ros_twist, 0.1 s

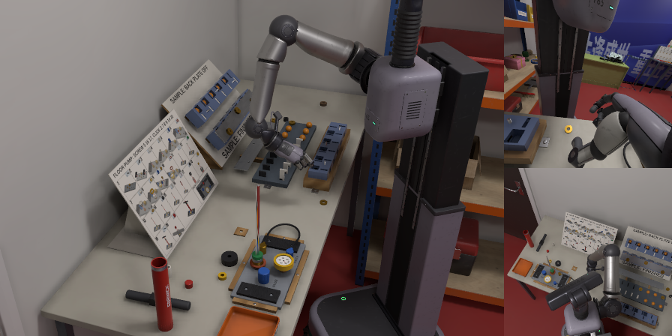R 280 -123 153, -49 -29 -82, -52 85 1, 31, tips 13 9 93, 13 69 92, 6 36 62, -8 34 56. Base. Camera 883 1351 1126, -24 -81 -53, -96 28 0

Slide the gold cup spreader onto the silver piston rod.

twist: {linear: {x: -0.112, y: 0.047, z: -0.191}, angular: {x: 0.04, y: -0.07, z: 0.55}}
gripper: {position: 0.031}
thumb: {thumb_x: 0.000, thumb_y: 0.000, thumb_z: 0.000}
index: {index_x: 0.000, index_y: 0.000, index_z: 0.000}
middle: {middle_x: 0.000, middle_y: 0.000, middle_z: 0.000}
ring: {ring_x: 0.000, ring_y: 0.000, ring_z: 0.000}
cmd_vel: {linear: {x: 0.000, y: 0.000}, angular: {z: 0.00}}
